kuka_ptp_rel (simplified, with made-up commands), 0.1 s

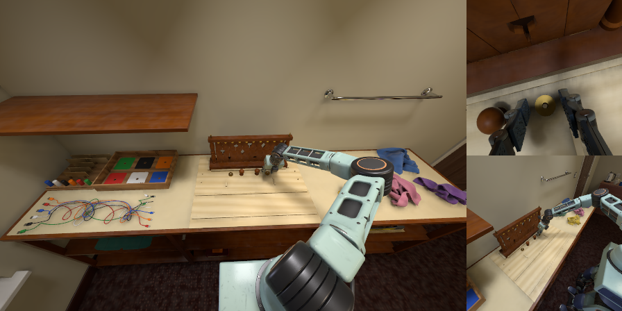R joints 55 87 64 93 76 -48 46, 631 -120 36, 34 0 -94, 0 -100 0, 46. Torso joints 456. Base. Camera 1 131 815, 71 -3 -70, -4 -100 0

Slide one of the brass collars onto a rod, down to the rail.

PTP_REL {A1 -0.03, A2 0.05, A3 -0.01, A4 -0.06, A5 0.01, A6 0.01, A7 -0.05}
GRIP(20.1)
